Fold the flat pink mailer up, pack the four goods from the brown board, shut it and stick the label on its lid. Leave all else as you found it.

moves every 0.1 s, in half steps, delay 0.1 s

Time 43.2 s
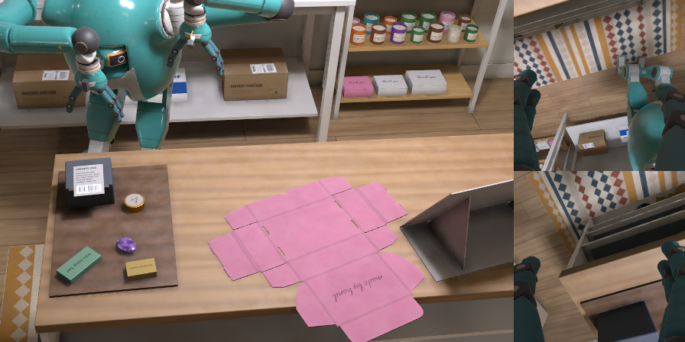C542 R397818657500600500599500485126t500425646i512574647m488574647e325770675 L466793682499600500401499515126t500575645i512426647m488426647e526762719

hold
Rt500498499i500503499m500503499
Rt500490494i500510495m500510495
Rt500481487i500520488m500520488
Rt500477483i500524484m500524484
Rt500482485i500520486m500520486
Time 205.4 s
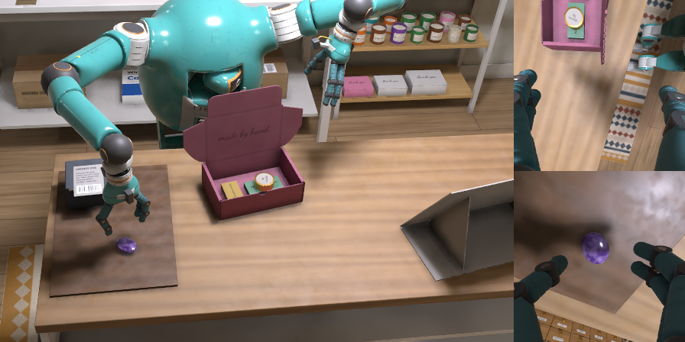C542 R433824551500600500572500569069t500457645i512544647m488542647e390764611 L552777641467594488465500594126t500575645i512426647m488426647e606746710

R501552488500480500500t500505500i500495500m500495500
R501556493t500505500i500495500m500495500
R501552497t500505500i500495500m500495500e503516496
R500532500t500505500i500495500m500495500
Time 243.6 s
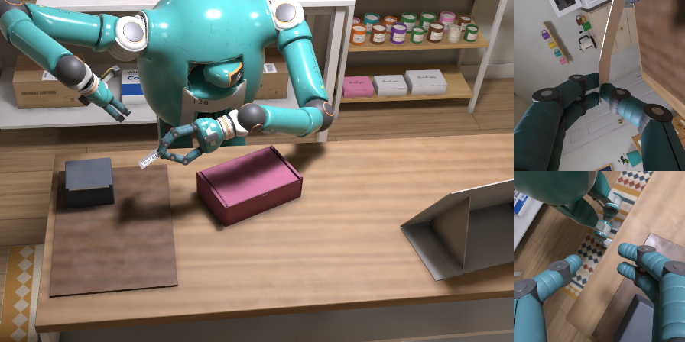C542 R418796633533581549566517427039t500472645i512527646m488528646e348746660 L460791585411521460535588467000t500508645i512496647m488496646e562814657

R560502472485502511500 L601502521495492498500e578508547
R587506459479506517500 L603508520496492497500
R597506456477506517500 L604506519496492497500
R597504456477506517500 L601506521495492498500
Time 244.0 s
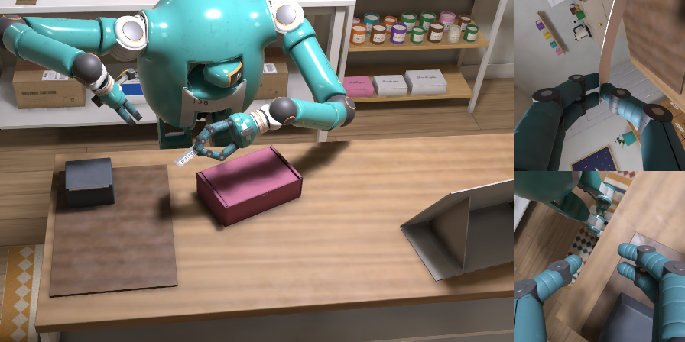C542 R431797626527588539563515424039t500472645i512528646m488528646e355758641 L482792589414521453539586467000t500508645i512496647m488496646e578815668

R597504456476506516500 L601506521495490498500
R595508457476506516500 L601506521495490498500
R593516458477506517500 L603506520495490498500
R593522458477506517500 L603508520495492498500
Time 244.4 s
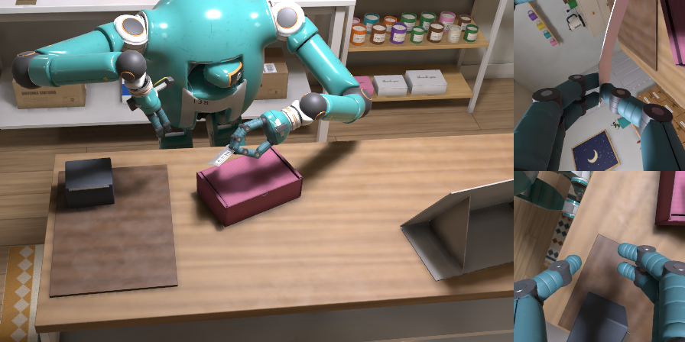C542 R451798617516596523559509420039t500472645i512528646m488528646e376765619 L504793593418520447543584466000t500508645i512496647m488496646e589817682

R593522458476506516500e607498445 L603508520495492498500
R592520456476506516500e605490456 L578506516497492499500
R592522456476506516500e609474468 L537502509
R570518466482504513500e586474481
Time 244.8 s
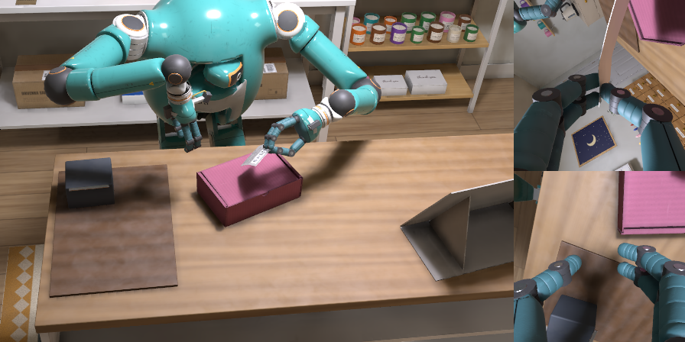C542 R471803607504600506554503416039t500472645i512528646m488528646e399763609 L523795597422519441546583467000t500508645i512496647m488496646e595818693

R534508484
hold
hold
hold
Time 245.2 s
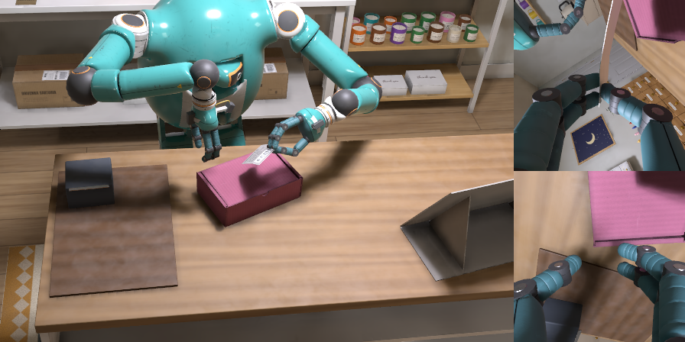C542 R478805604500600500553500415039t500472645i512528646m488528646e405762608 L523794597421519441545583467000t500508645i512496647m488496646e595818693

R516508510 L489518510504500503500
R534514519 L475536523506500504500
R542518527 L469546528509500505500
R541516525 L473544526507498505500
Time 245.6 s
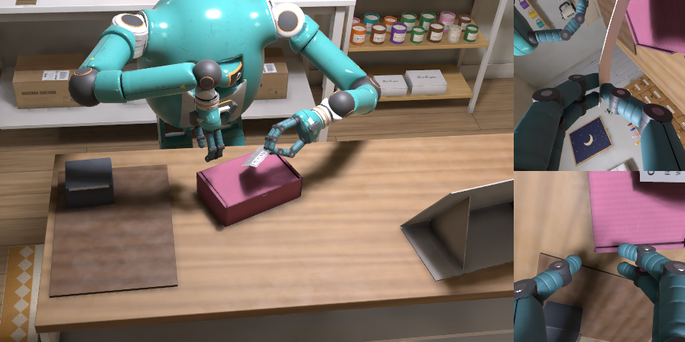C542 R482807607500600500553500415039t500472645i512528646m488528646e410763607 L520799600421520442544584469000t500508645i512496647m488496646e595821696

R541516525 L483548515500498500500
R541516525 L496552500489500492500
R541516525 L506552488480500485500
R537516522 L508546485474500483500
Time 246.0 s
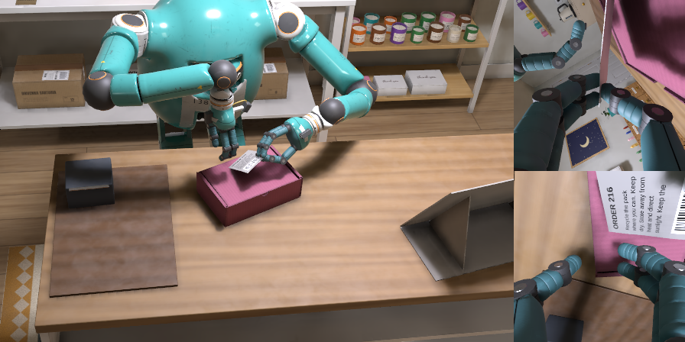C542 R491810612500600500553500415039t500472645i512528646m488528646e418765607 L517810602422520441546582467000t500508645i512496647m488496646e592827700

R523510516 L506528490481500489500
L503510496
hold
hold
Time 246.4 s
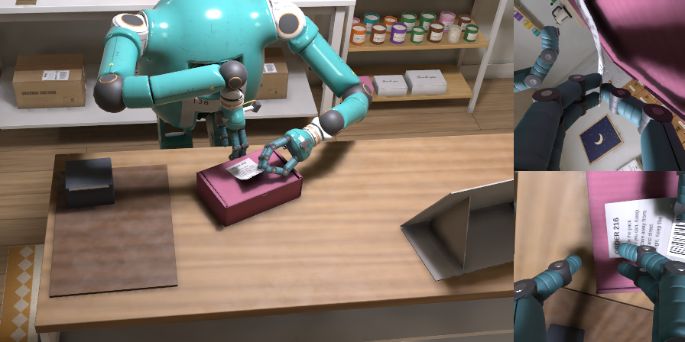C542 R495812615500600500553500415039t500472645i512528646m488528646e421765607 L518815600423518439551575458000t500508645i512496647m488496646e591829701

R515518504500498500500
R528534509
R523538507
R508530503
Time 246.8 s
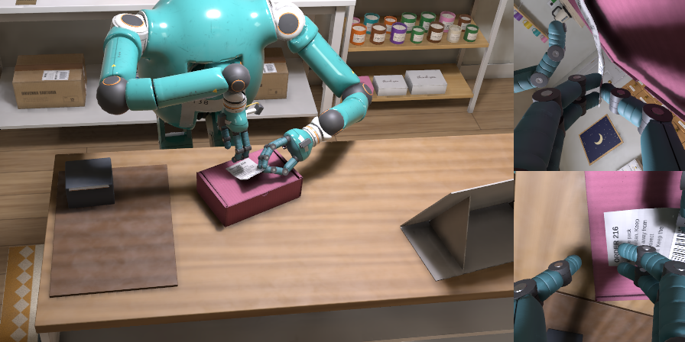C542 R499817616500600500554500416039t500472645i512528646m488528646e425768606 L518815600423518439551575458000t500508645i512496647m488496646e591829701

R500526500
R498524501
R500516500
hold
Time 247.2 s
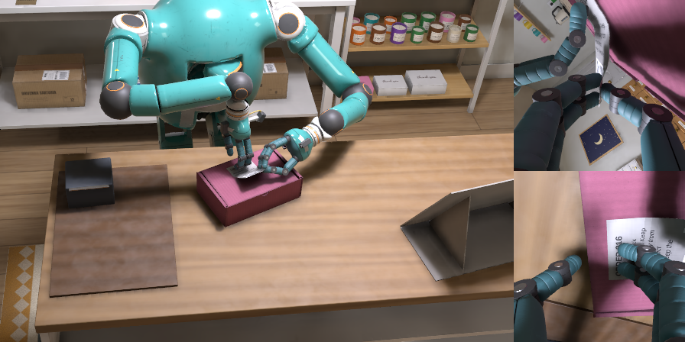C542 R499821616500600500554500416039t500472645i512527646m488527646e425771606 L518815600423518439551575458000t500508645i512496647m488496646e591829701

Ri500501501m500501501
hold
Lt500489495i500510496m500509496
Lt500496499i500503499m500503499
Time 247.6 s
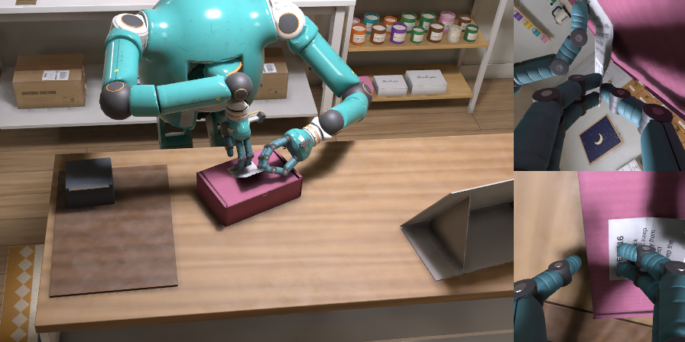C542 R499821616501600500554499416038t500472645i512527646m488527646e425771606 L518815600423518439551575458000t500508645i512496647m488496646e591829701

Ri500502501m500502501 Lt500501500i500499500m500499500
Lt500502500i500498500m500498500
Lt500503500i500497500m500497500
Lt500504500i500495500m500496500
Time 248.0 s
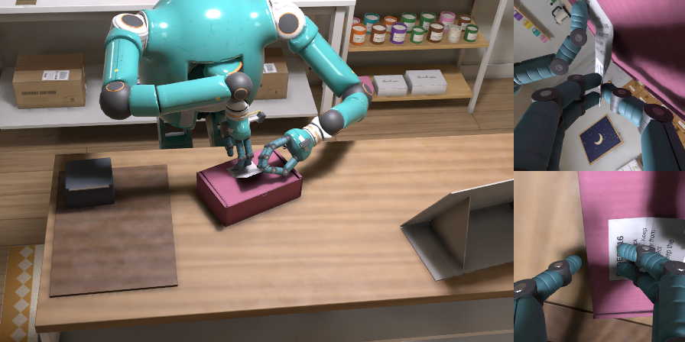C542 R499821616501600500554499416038t500472645i512527646m488527646e425771606 L518815600423518439551575458000t500510645i512494647m488495647e591829701

Ri500503502 Lt500509500i500490500m500490500
Rm500503502 Lt500510500
Lt500509500
Rm500503501 Lt500507500
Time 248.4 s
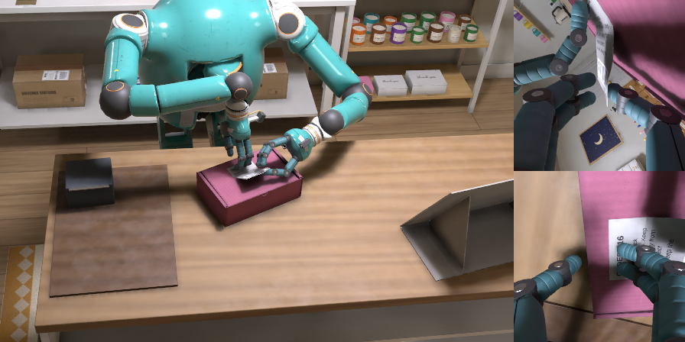C542 R499821616501600500554499416038t500472645i512527647m488527647e425771606 L518815600423518439551575458013t500518645i512487647m488487646e591829701

Lt500504500
Ri500503501 Lt500502500
Lt500499500
Ri500504501 Lt500498500
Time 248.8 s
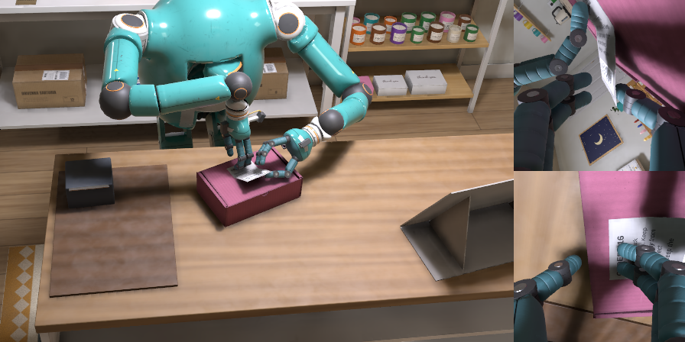C542 R499821616501600500554499416038t500472645i512527647m488527647e425771606 L518815601423518439551575458023t500524645i512484647m488484647e591829701

Rm500504501 Lt500497500
hold
Lt500498500
L503502496t500498500
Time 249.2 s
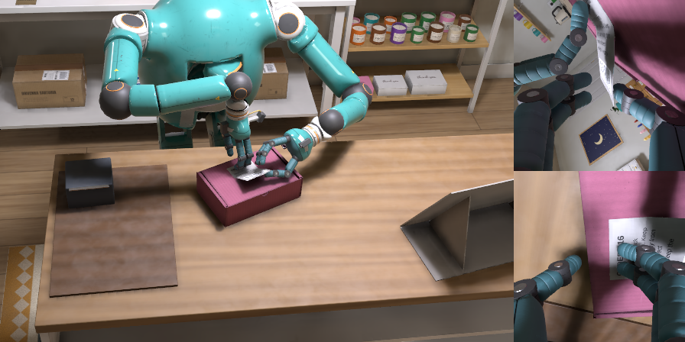C542 R499821616501600500554499416039t500472645i512527647m488527647e425771606 L518815600423518439551575458020t500521645i512484647m488484647e591829701

Rm500504500
hold
Ri500504500 Lt500499500
hold
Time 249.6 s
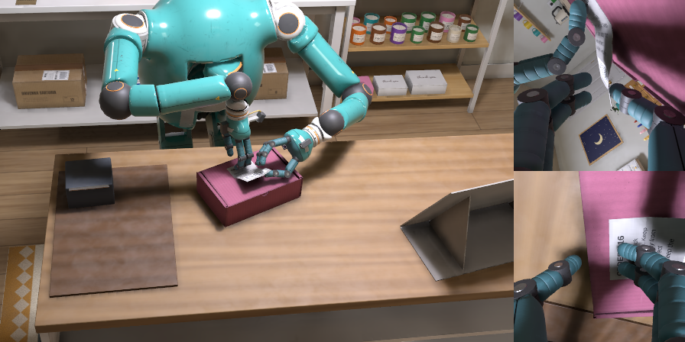C542 R499821616501600500554499416039t500472645i512527647m488529647e425771606 L518815600423518439551575458018t500519645i512484647m488484647e590829701

hold
Rm500501501 L502500499
Ri500504501
Rm500500501
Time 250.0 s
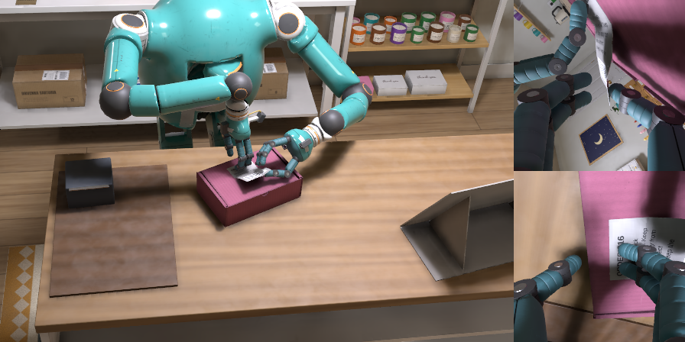C542 R499821616501600500554499416040t500472645i512528646m488530646e425771606 L518815600423518439551575458017t500519645i512484647m488484647e591829701

L503500496
Rm500500501 L507500488
L516500477t500501500
Ri500502501 L521498470
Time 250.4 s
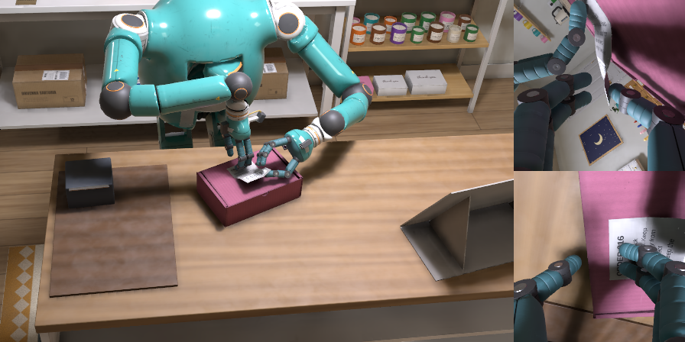C542 R499821616501600499554499416042t500472645i512531647m488531647e425771606 L519815599423518439551575458017t500518645i512484647m488484647e590829700

Ri500499501m500496500 L524496471
Rm500495500 L539486475
Ri500495500m500494499 L557476484t500502501
Ri500494500 L565472502t500500501
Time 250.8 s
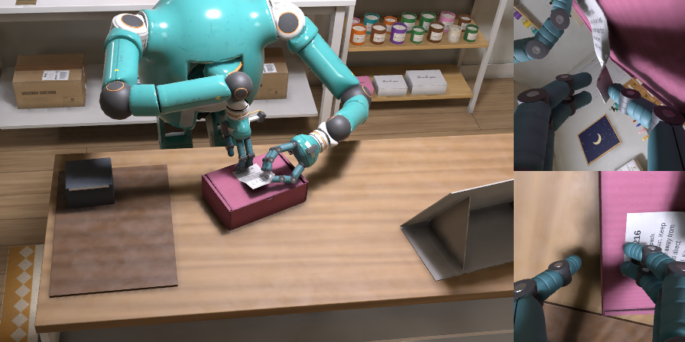C542 R499821616501600499554499416043t500472645i512533648m488530647e425770606 L525813594423518439551575458018t500519645i512484647m488484647e591827697

Ri500493500 L561472517t500498500
Ri500493500m500501500 L538482515
Ri500492499m500501500 L514494507
Ri500491499
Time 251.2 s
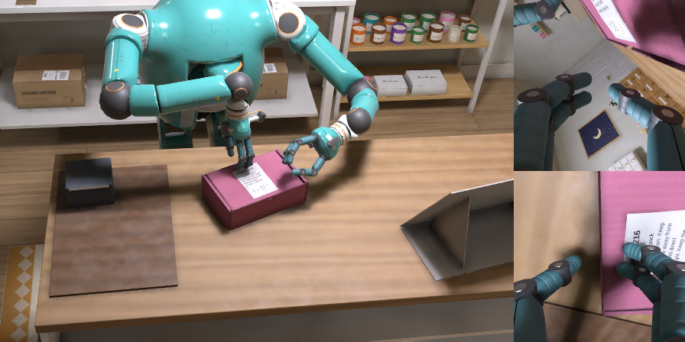C542 R499821616501600499554499416041t500472645i512533647m488527646e424771606 L536808596423518439551575458017t500518646i512484647m488484647e594825701

Ri500490499
Ri500490499
hold
Ri500492499 L497500499
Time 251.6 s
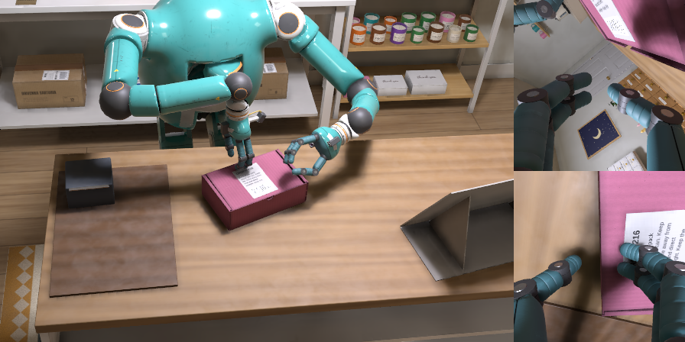C542 R499821616501600499554499416039t500472645i512527646m488527646e424771606 L536809596423518439551575458016t500518646i512484647m488484647e594825701

Ri500495499
R497506504501500502500i500496500
Ri500499500
R498506501i500501501
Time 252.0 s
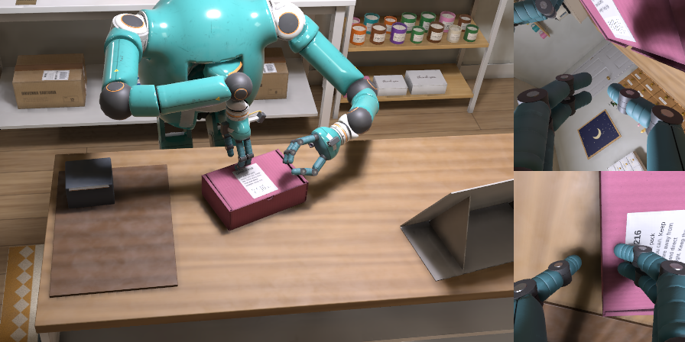C542 R499821616501600499554499416037t500472645i512523646m488528646e424771606 L535808596423518439551575458016t500518646i512484647m488484647e594825700

hold
R503498496i500502501m500499501 L511490510t500508500i500492500m500491500
R510484489503502501500i500503501 L533468528t500516500i500483500m500483500
R523478474501504502500i500504501e521480503 L552452539t500523500i500476500m500476500
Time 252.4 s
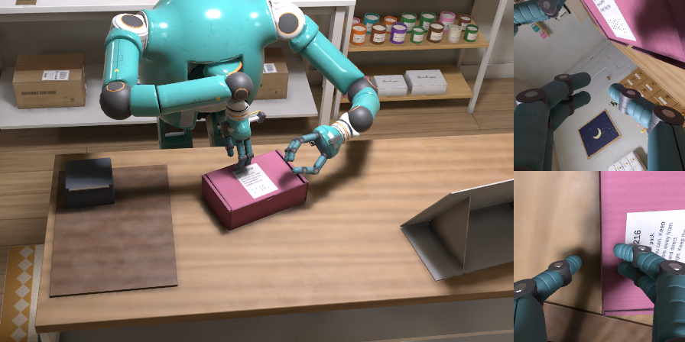C542 R499821616500600500553500416037t500472645i512524646m488528647e425771606 L537807597423518439551575458024t500521646i512480647m488481647e594824701

R536484459500506500500i500503500 L556448544t500526500i500473500m500473500
R541498452500506500500 L556448544t500527500i500472500m500472500e531466538
R541504452500506500500 L556448544t500526500i500472499m500473500
R532512465i500501500 L555448545t500525500i500476500m500476500
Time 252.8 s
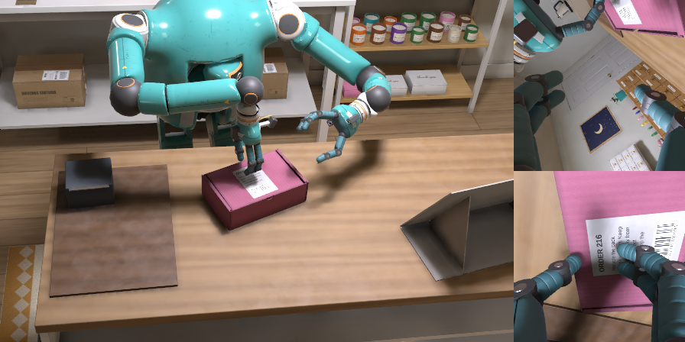C542 R508819606500600500549500413039t500472645i512527647m488528647e433768607 L551794608423518439551575458094t500556646i512444648m488445648e602816711

R516526483 L555448545t500516500
R503530496 L542460533i500490499m500489499
R500518500 L520482515t500506499
R499504498500502500500t500499501m500500499 Lt500503499
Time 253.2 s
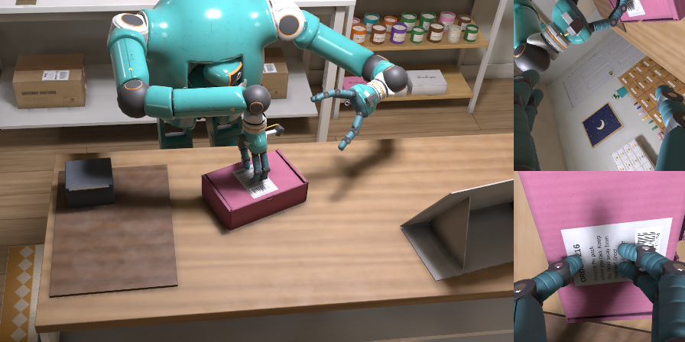C542 R510821604500600500549500413038t500472644i512528647m488528647e435770608 L559786615423518439551575458126t500573646i512427647m488427647e605813716

R501486497 L501502497
R506480488t500498502
R514488478t500499501
R514508478
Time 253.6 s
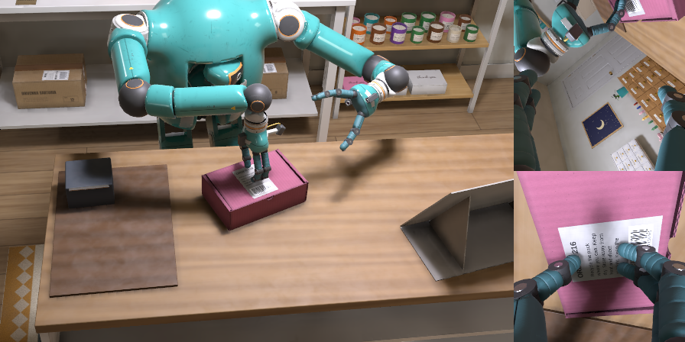C542 R512819601500600500548500412040t500470646i512528647m488527646e437769608 L559786615423518439551575458126t500575645i512427647m488426647e605813716

R507526488t500501499
R503528496
R500516500
R500504500
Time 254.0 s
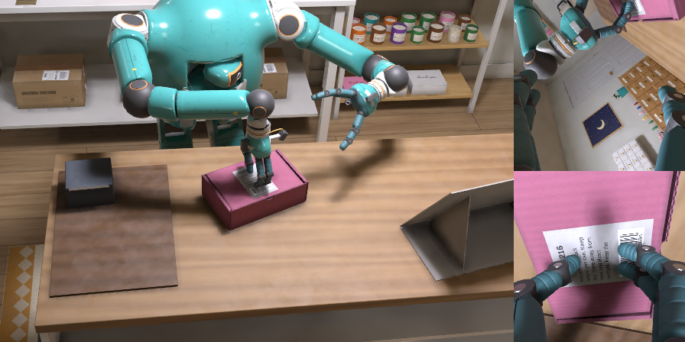C542 R513822600500600501548500413039t500471645i512528647m488527646e438770608 L559786615423518439551575458126t500575645i512427647m488426647e605813716

R501484497t500500501
R506478488
R514488478
R514510478
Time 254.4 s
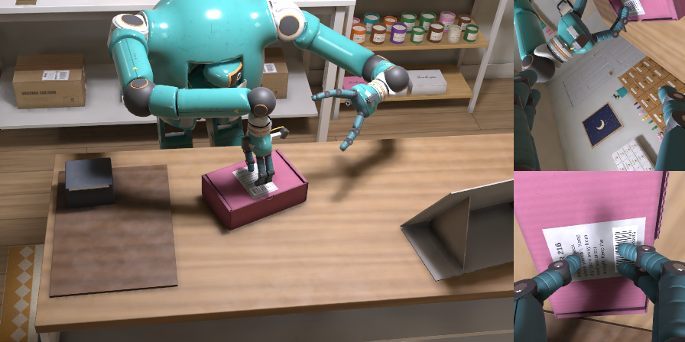C542 R514819597500600500548500412039t500471645i512528647m488527646e440769609 L559786615423518439551575458126t500575645i512427647m488426647e605813716

R507526488e505506502
R503528496
R500514500
R500502500
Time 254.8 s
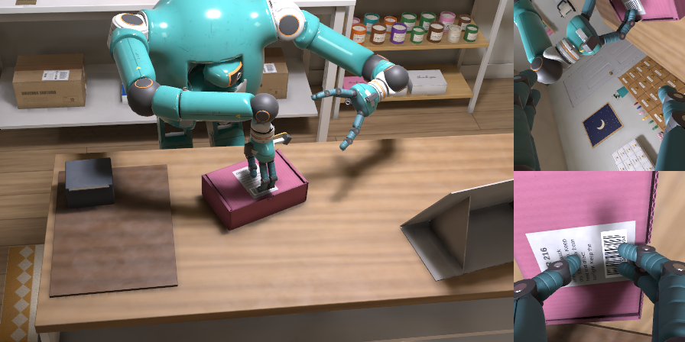C542 R515822596500600500548500413039t500472645i512528647m488527646e441770609 L559786615423518439551575458126t500575645i512427647m488426647e605813716

R501482497
R502472499
R500478500
hold
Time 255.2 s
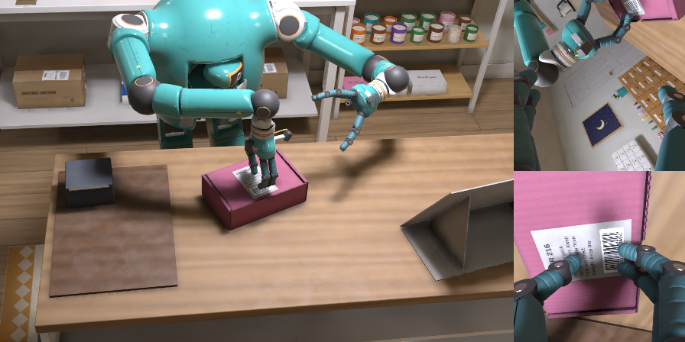C542 R515818596500600500548500412039t500471646i512528647m488527646e442768609 L559786615423518439551575458126t500575645i512427647m488426647e605813716

hold
R500500500
hold
R498494501t500496500i500504500m500504500
R491466500t500487500i500513500m500513500
R482438500t500480500i500521500m500521500
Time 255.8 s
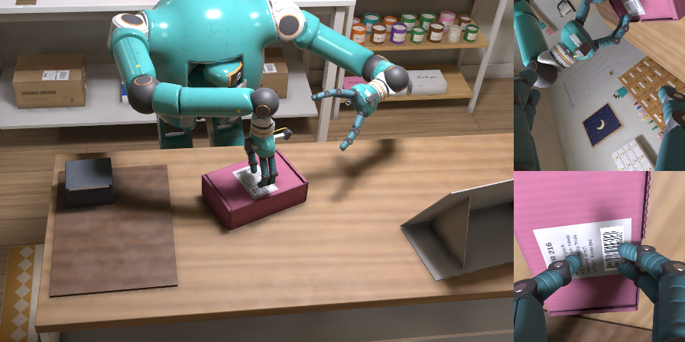C542 R515817596500600500548500412043t500469646i512529647m488529646e441766609 L559786615423518439551575458126t500575645i512427647m488426647e605813716

R458434500t500475500i500526500m500526500
R435448498t500472500i500527500m500527500
R421454498t500472499i500527499m500528500e425474491
R421454498t500482500i500519499m500519500e426462498
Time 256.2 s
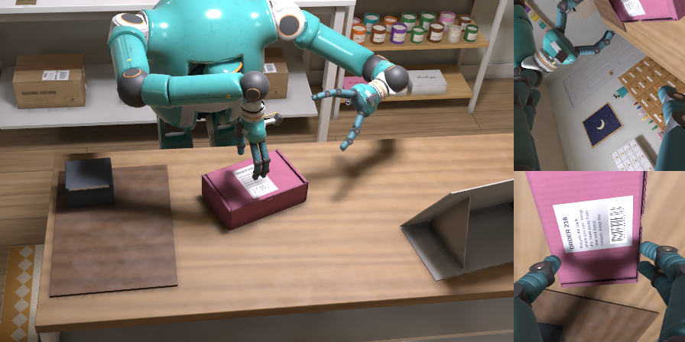C542 R505804595501600500548499413103t500439646i512559648m488559647e430760608 L559786615423518439551575458126t500575645i512427647m488426647e605813716

R422452499e427454504
R424452499t500497500e430462507
R423454497e430464511
R428458497e434462516
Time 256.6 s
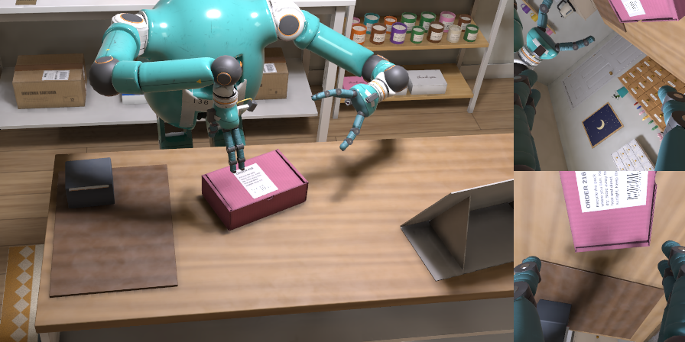C542 R488794595500600500548499412126t500425646i512574646m488574647e414752609 L559786615423518439551575458126t500575645i512427647m488426647e605813716

R453472500
hold
R500500500
hold
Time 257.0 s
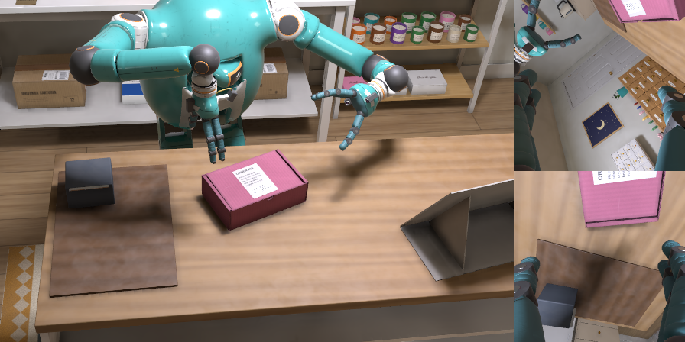C542 R480789595500600500548500413126t500424646i512574646m488574647e408748611 L559786615423518439551575458126t500575645i512427647m488426647e605813716

hold
hold
hold
hold
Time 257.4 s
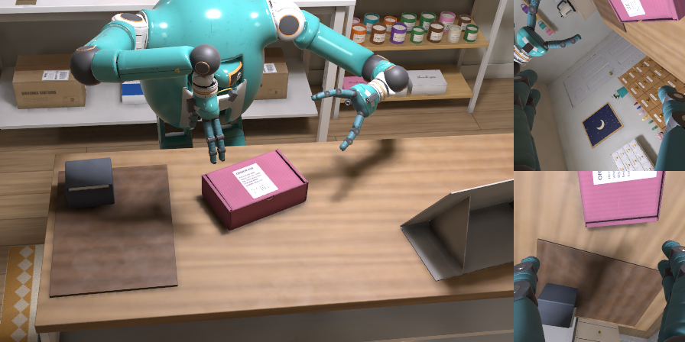C542 R480789595500600500548500412126t500424646i512574646m488574647e408748611 L559786615423518439551575458126t500575645i512427647m488426647e605813716

hold
hold
hold
hold
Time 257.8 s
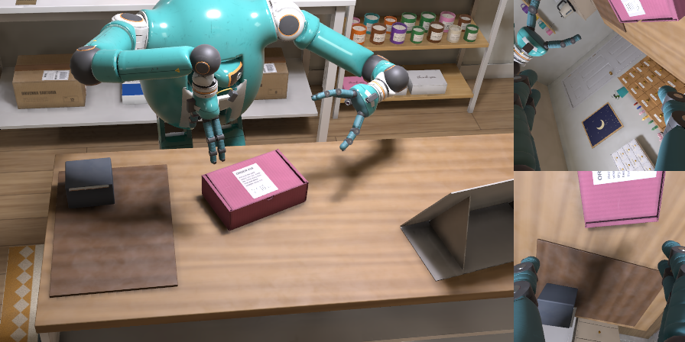C542 R480789595500600500548500412126t500424646i512574646m488574647e408748611 L559786615423518439551575458126t500575645i512427647m488426647e605813716

done
